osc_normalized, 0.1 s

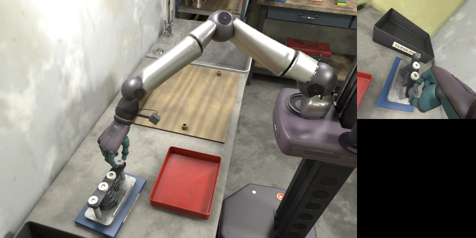R 643 294 991, 0 0 -100, 42 91 0, 13, tips 16 26 125, 16 64 126, 6 45 69, -10 42 62, -21 40 56. Base. Camera 357 810 1697, 13 -72 -68, -98 -20 1

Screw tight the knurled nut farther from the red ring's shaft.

[0.000, 0.000, 0.000, 0.000, 0.000, 0.000, 0.70, -0.008, -0.058, 0.012, -0.008, 0.054, 0.012, 0.000, 0.000, 0.000, 0.000, 0.000, 0.000, 0.000, 0.000, 0.000, 0.000, 0.000, 0.000]
